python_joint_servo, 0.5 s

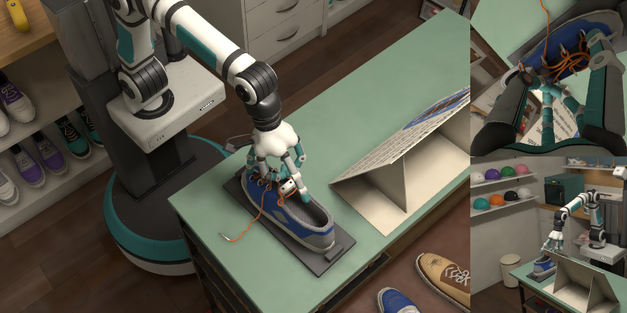R joints -4 6 95 -3 59 -89, 628 25 133, 35 -2 -94, -6 100 -4, 0, tips 0 -5 136, 90 -29 145, 5 5 137, -6 5 137, -91 -30 145. Torso joints 453. Base. Camera 1087 -420 1114, -48 33 -81, 66 75 -8
arm.servo_j([-0.061, 0.105, 1.654, -0.049, 1.029, -1.555])
arm.gripper.move(0.000)
arm.move_thumb(0.000, -0.005, 0.136)
arm.move_index(0.090, -0.029, 0.145)
arm.move_middle(0.005, 0.005, 0.137)
arm.move_ring(-0.006, 0.005, 0.137)
arm.move_little(-0.091, -0.030, 0.145)
torso.move(0.453)
base.move(0.000, 0.000, 0.000)

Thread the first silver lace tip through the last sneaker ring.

arm.servo_j([-0.054, 0.113, 1.635, -0.041, 1.043, -1.516])
arm.move_thumb(0.000, 0.005, 0.126)
arm.move_index(0.089, -0.028, 0.145)
arm.move_middle(-0.002, -0.003, 0.129)
arm.move_ring(0.002, -0.003, 0.129)
arm.move_little(-0.089, -0.029, 0.145)
